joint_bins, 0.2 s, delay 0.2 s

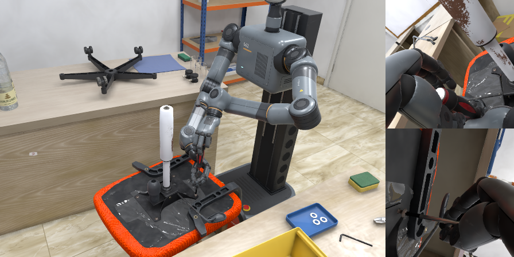R joints 32 -2 -41 46 -83 37 19, 557 214 697, 68 52 -51, -61 79 0, 0, tips 17 40 123, 24 53 124, 6 50 124, -13 51 121. L joints 53 61 -80 128 19 -100 116, 521 183 841, 16 15 -98, -81 -55 -21, 38, tips 17 -20 123, 26 -74 125, 6 -75 124, -13 -40 66. Torso joints 587. Camera 1092 1025 1584, -45 -71 -54, -86 52 3

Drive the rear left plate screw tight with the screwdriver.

128 128 128 127 128 128 128 0 128 128 128 128 128 128 128 128 128 128 128 128 128 128 128 128 128 128 128 37 129 116 125 127 135 126 128 135 126 128 128 125 128
